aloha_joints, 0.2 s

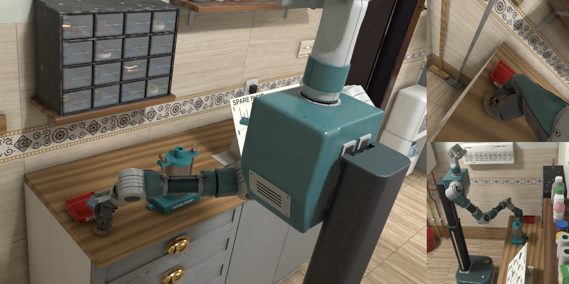R joints 34 -2 -66 72 -5 -73 67, 524 157 875, 2 -1 -100, 100 1 2, 5, tips 15 33 124, 15 62 125, 7 43 70, -10 40 62, -21 40 56. Torso joints 868. Base. Camera -349 691 1721, 60 -65 -47, -66 -73 15
[0.589, -0.037, -1.156, 1.261, -0.088, -1.266, 1.166, 0.05, 0.015, 0.033, 0.124, 0.015, 0.062, 0.125, 0.007, 0.043, 0.070, -0.010, 0.040, 0.062, -0.021, 0.040, 0.056, 0.868, 0.000, 0.000, 0.000]

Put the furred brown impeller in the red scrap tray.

[0.588, -0.036, -1.157, 1.262, -0.087, -1.265, 1.167, 0.00, 0.015, 0.041, 0.122, 0.016, 0.054, 0.123, 0.007, 0.043, 0.067, -0.010, 0.040, 0.059, -0.021, 0.039, 0.054, 0.868, 0.000, 0.000, 0.000]
